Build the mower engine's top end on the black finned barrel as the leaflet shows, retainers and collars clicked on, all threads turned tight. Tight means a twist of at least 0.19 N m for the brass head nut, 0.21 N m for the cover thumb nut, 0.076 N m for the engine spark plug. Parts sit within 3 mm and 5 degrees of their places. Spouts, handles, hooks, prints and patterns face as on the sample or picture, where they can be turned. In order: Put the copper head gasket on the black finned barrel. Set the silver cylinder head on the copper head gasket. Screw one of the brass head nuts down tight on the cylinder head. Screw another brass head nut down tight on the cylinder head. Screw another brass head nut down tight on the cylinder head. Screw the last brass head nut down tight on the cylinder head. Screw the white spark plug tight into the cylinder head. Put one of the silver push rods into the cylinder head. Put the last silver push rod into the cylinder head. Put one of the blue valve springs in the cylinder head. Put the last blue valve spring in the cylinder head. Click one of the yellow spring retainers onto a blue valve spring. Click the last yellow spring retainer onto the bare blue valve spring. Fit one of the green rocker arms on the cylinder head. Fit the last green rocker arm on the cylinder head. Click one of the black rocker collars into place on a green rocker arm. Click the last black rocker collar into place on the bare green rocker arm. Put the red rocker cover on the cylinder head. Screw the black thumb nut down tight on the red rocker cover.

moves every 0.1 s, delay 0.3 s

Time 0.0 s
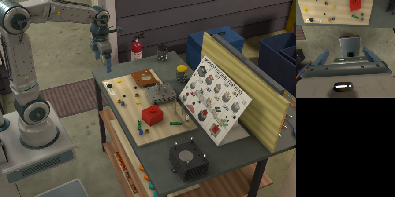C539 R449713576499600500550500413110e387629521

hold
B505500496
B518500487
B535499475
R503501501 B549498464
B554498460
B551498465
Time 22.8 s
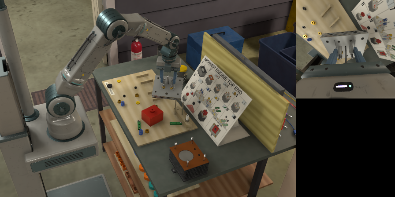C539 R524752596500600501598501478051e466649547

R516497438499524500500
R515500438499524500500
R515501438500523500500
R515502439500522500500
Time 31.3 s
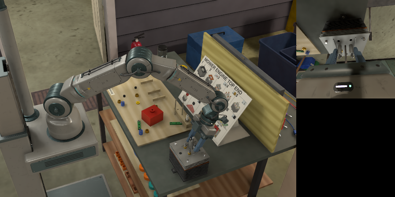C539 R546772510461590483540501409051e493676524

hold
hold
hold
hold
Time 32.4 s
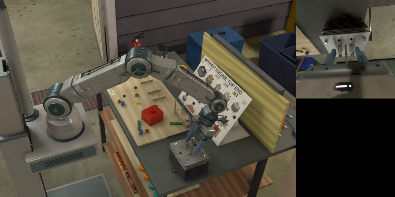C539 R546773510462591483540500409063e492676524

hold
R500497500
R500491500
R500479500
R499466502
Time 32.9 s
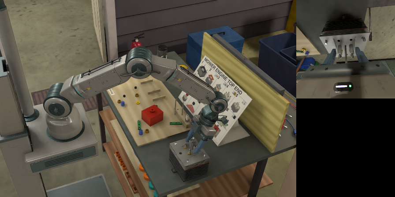C539 R546773510461591483540500409063e493676524

R495454510501499499500
R489449521502497499471
R481456537504494498500
R475470549505492498500
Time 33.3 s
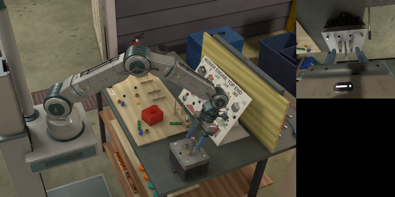C539 R546763511462591483540500409063e488670524

R472484557506491497500
R471493558506490497500
R470501559506489496500
R470505559506489496500
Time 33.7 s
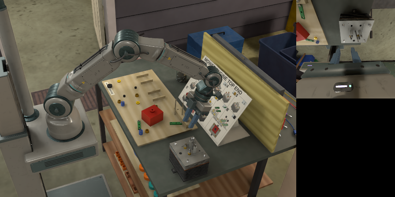C539 R539749523465593485547503412034e480659528

R471509559506488496500
R472511558506488495500
R471514558506488495500
R471516558506488495500
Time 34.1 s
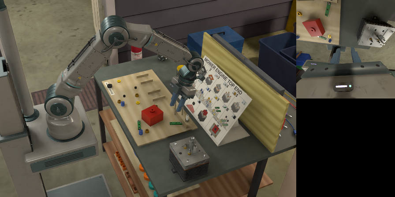C539 R527748547473595488560507420034e469649535

R472518557506487495500
R473519556506487495500
R472520556505487495500
R472522556504488495500
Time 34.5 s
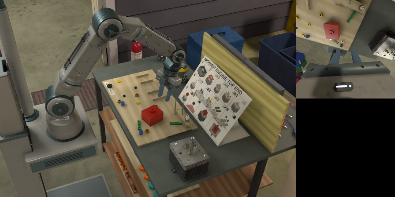C539 R515753570481598491573508432034e463646542

R472524556504489495500
R473525555504489495500
R473527554504489495500
R474529553503490495500
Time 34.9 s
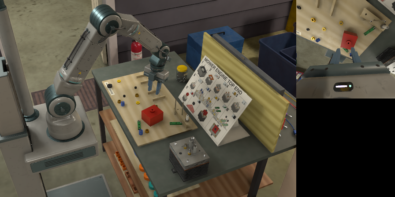C539 R504761592489599495584507447034e461646550

R474531552502492496500
R475533549502494497500
R478534541501496498500
R483532531
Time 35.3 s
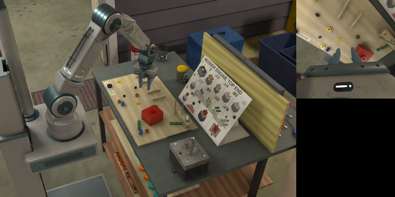C539 R492774617497600499592502461034e461654567

R491523518
R497514507
R500506501501500500500
hold
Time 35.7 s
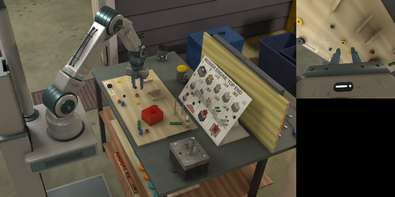C539 R484786631499600499594500466034e461661579

hold
hold
hold
hold
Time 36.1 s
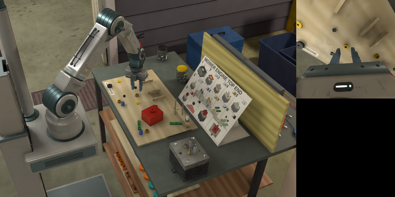C539 R484790633499600500594501466034e461664581

R500507500500501500500
R500515499500502500500
R499520499500502500500
R500519500
R500514500
R500510500
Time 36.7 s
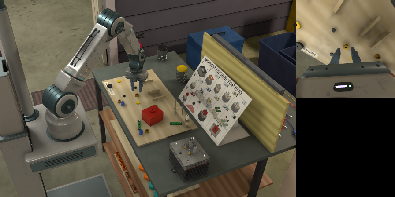C539 R484792633499600500593501464034e462665582

R500505500
hold
hold
hold
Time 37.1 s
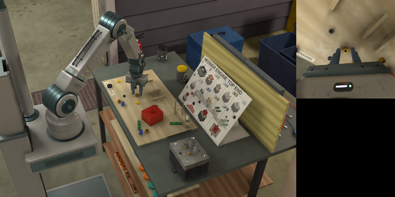C539 R484798633499600500593501464034e463669585

R500499500500500500466
hold
hold
hold
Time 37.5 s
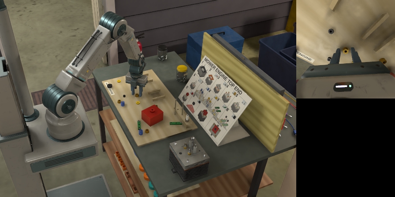C539 R484799633499600500593501464034e463669585

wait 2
R500496499
R500491498
R503480490500499500500
R508471480500496500500
R514467466500489500500
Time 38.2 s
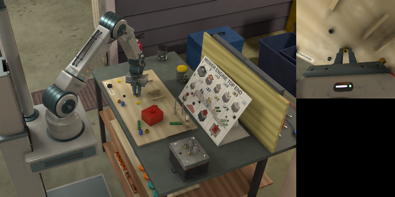C539 R484798633499600500593501464016e463669585

R518469454500483500500
R521473447500478500500
R522476445499475500500
R522480445499474500500e509484450
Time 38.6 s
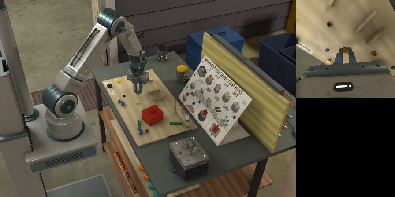C539 R486788625500600500595500470016e463661576

R522482445499473500500
R522484443500472500500
R522485443500471500500
R522487444500471500500
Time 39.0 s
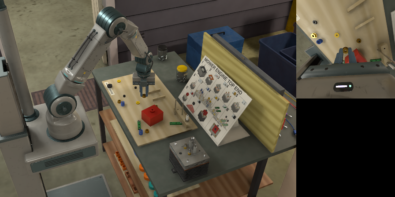C539 R495779604500600500600500503016e466652557

R522488444499471500500
R522489443499472500500
R522490443500472500500
R523491443500472500500
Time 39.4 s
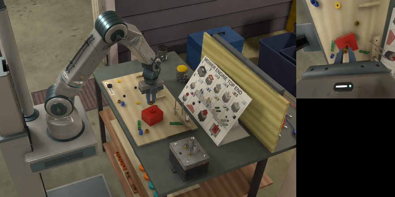C539 R504772581500600500591500541016e467648537

R523492442500472500500
R523493442499474500500
R523495441500476500500
R523497441500479500500
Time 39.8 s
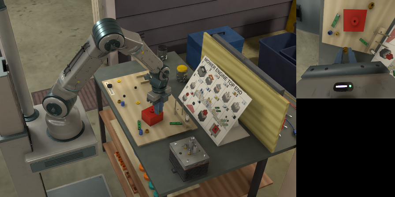C539 R513768559500600500569500573016e466647520

R523500442500483500500
R520504449499490500500
R516508459
R509509474
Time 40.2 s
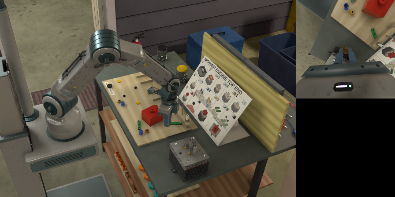C539 R522766535500600500541500591016e464649504

R505508488
R502505497
hold
hold
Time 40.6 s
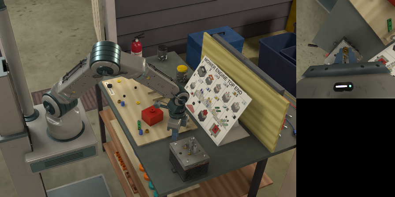C539 R529769518499600500533500594016e466654495

hold
R499503500
R499506500
R499507501
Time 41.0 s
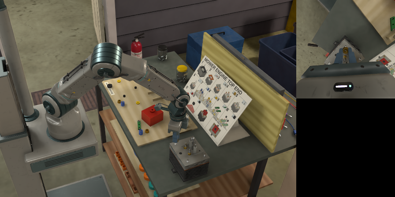C539 R529770518500600500533500594016e466655494

R500507501
R500508501
R499510500501499500500
R499507500
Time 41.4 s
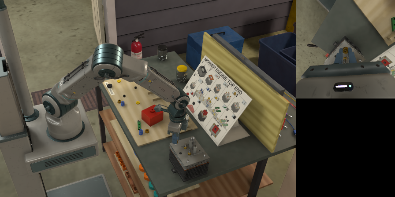C539 R529772518500600500533500594016e467656494

R499503500
hold
hold
R499501500500525500500
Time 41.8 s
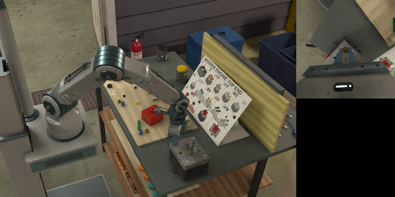C539 R529775518500600500532500595016e469657493

R499501500500550500500
R499501500500564500500
R499501500500565500500
R499501500500566500500
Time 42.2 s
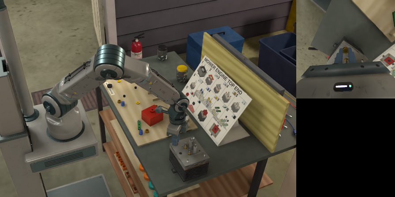C539 R529775518500600500560500580016e469656497

R499501500500566500500
R499501500500566500500
R498501499500565500500
R498501499501565500500
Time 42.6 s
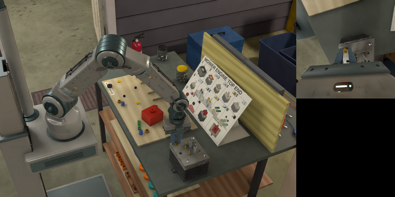C539 R530775518500600500599500514016e470653505

R498500499501566500500
R498500500500566501500
R498500500500566501500
R498500500500565501500
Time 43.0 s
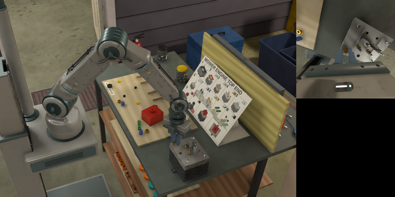C539 R530775518501600500565500424016e470651516

R498500500501565500500
R498500500501566500500
R498500500501566500500
R498500500500565500500
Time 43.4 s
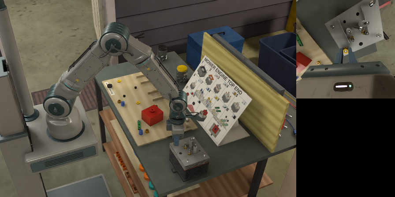C539 R530775518500600500492500400016e471651523

R498500500500565500500e502503519
R498500500501566500500
R498499500501566500500
R498499500500565500500
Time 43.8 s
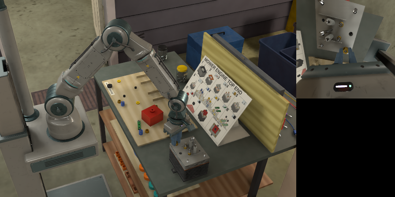C539 R530775518500600500417500444016e472652532

R498499500500565500500
R498499500500566500500
R499499500500566499500
R499499500500566499500
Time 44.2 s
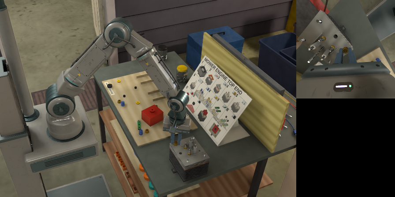C539 R530775518500600500404500530016e473653540

R499499500500565499500
R499499500500565500500
R499499500500561500500
R499498500500541500500
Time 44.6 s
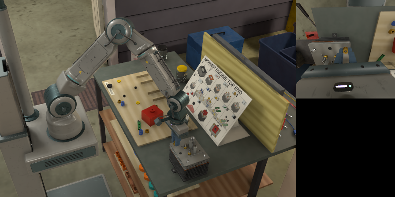C539 R529775518500600500464500593016e474657550

hold
hold
hold
R499498500500500500512
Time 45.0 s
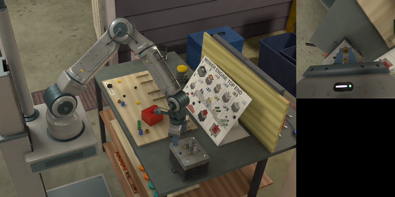C539 R530775518500600500532500595016e475661558

hold
R499499500
hold
R500500500500486500500
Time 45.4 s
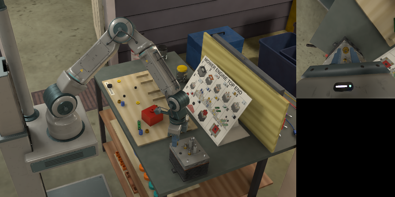C539 R529775518500600500533500594028e475661559

R500500500500462500500
R500500500500443500500
R500500499499437500500
R500500500500436500500
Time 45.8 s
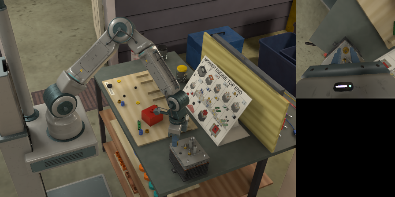C539 R529775518500600500521500598028e475661558

R500500500500435501500
R500500499500435501500
R501500500500435500500
R500500500500436500500
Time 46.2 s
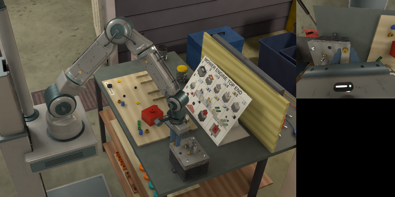C539 R529775518500600500439500579028e474656549

R500500500500436500500
R500500500500435501500
R500500500500435501500
R500500500500436500500
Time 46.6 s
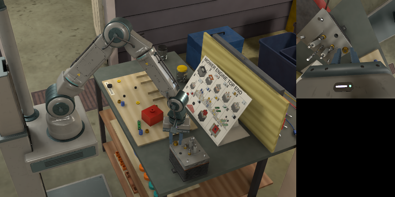C539 R529775518500600500400500501028e473653540

R500500500500436500500
R500500500500435500500
R500500500500435500500
R499500500500436500500
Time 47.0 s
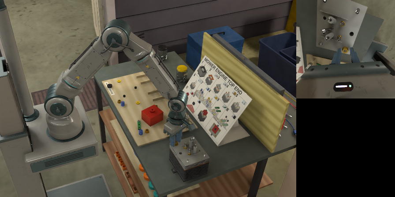C539 R529775518500600500446500416028e472651528

R500500500499436500500
R500500500499436500500
R500500500500435501500
R500500500500435501500
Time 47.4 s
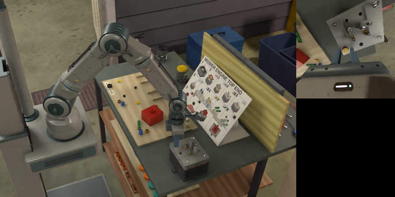C539 R529775518500600500521500402028e471651522

R500500500500435500500
R500501501500436500500
R499500500500436500500
R500500500500436500500
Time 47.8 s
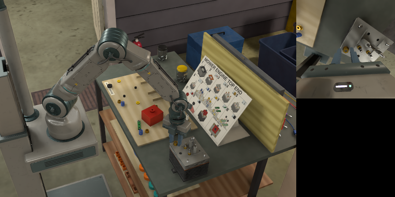C539 R529775518500600500590500456028e470652513

R500500500500435500500
R500501500500435500500
R500500500500436500500
R500500500500449500500
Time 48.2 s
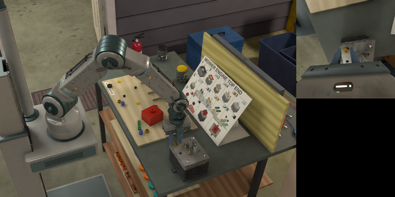C539 R529775518500600500591500542028e469653504

R500500500500473500500
R500500501500492500500
hold
hold
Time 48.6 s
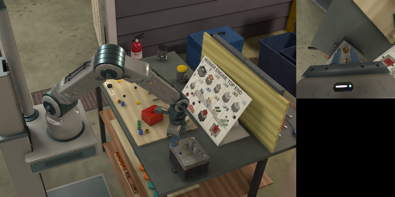C539 R529775518500600500535500594028e469657495

R500500500500500500472
hold
hold
R500500500
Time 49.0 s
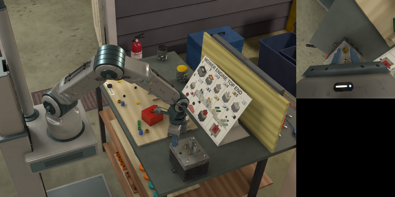C539 R529775518500600500532500595028e469657494

R500500500500505500500
R500500500500525500500
R500500500500548500500
R500500500500562500500
R500500499500564500500e501493520
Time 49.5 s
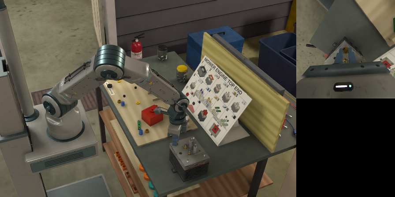C539 R529775518500600500534500594016e469657495

R499500499500564500500
R499500499500565500500
R499500499500565500500
R499500499500565500500
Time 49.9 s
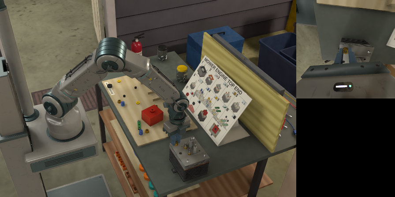C539 R529775518500600500589500546016e470654502

R498500499500565500500
R498500499500565500500
R497499499500565501500
R497499499500565501500
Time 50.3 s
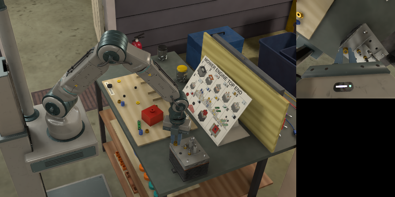C539 R530775518500600501591500459016e470652511

R497499499500564501500
R497499499500564501500
R497499500500565501500
R497499500500565500500
